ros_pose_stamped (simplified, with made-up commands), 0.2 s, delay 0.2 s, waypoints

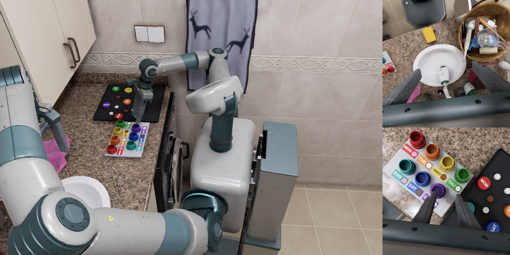R 511 -404 954, 27 22 -94, 63 -77 0, 47. L 476 217 1300, 0 0 -100, 0 100 0, 128. Base. Camera -9 654 1918, 17 -72 -67, -98 -22 -1
right_pose: {position: {x: 0.5110, y: -0.4040, z: 0.9540}, orientation: {x: -0.927, y: -0.330, z: -0.168, w: 0.061}}
right_gripper: {position: 0.0466}
left_pose: {position: {x: 0.4761, y: 0.2167, z: 1.3001}, orientation: {x: 0.001, y: -1.000, z: 0.000, w: 0.001}}
left_gripper: {position: 0.1280}
base: {forward: 0.0000, left: 0.0000, turn_left: 0.000}

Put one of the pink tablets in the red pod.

right_pose: {position: {x: 0.5222, y: -0.5126, z: 0.9623}, orientation: {x: -0.980, y: -0.027, z: -0.198, w: 0.006}}
right_gripper: {position: 0.0276}
left_pose: {position: {x: 0.4754, y: 0.2165, z: 1.3005}, orientation: {x: 0.000, y: -1.000, z: 0.000, w: 0.001}}
base: {forward: 0.0001, left: 0.0001, turn_left: 0.000}
